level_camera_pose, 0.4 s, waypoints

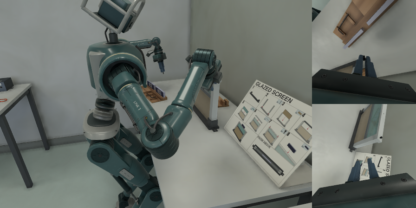R 218 298 791, 34 68 65, 50 -72 48, 22. L 30 425 1476, 19 96 -19, 54 5 84, 9. Base. Camera 608, -2 43 90, 100 5 0
R555575448534568565550428548022 L507606619519596481554505584009 B500500500

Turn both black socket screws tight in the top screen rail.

R559576458525583550523445580022 L526590611520595476568504573000
